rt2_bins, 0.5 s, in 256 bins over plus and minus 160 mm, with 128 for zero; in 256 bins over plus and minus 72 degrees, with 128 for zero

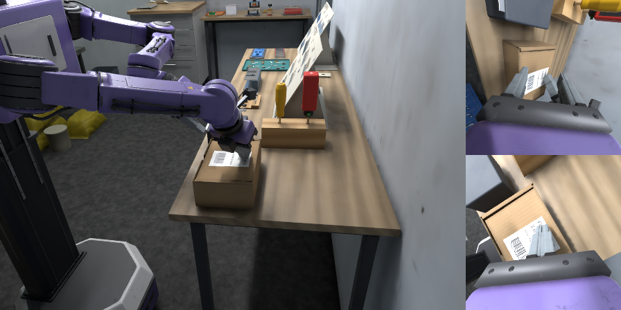R 676 -59 93, 17 51 -85, 94 -33 -1, 0. L 569 7 147, 75 1 -66, 66 1 75, 60. Base. Camera 800 -805 530, -18 84 -51, 98 18 -5

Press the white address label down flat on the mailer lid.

0 109 128 138 128 128 140 241 128 132 131 128 130 128 93 128 128 128
